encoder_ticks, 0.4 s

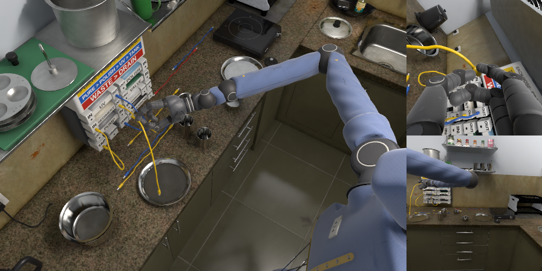R joints 52 72 -64 114 0 -5 103, 879 -316 418, 82 56 -11, 34 -32 88, 0, tips 0 -8 170, 15 13 177, -15 -25 119. Torso joints 859. Base. Camera 414 370 1502, 17 -53 -83, -95 -30 0
2635,2871,1320,3345,2053,1987,3219,0,0,-8,170,15,13,177,-15,-25,119,859,0,0,2048

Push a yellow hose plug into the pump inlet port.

2635,2871,1320,3345,2053,1986,3219,0,0,7,160,15,-9,167,-15,-25,119,859,0,0,2048
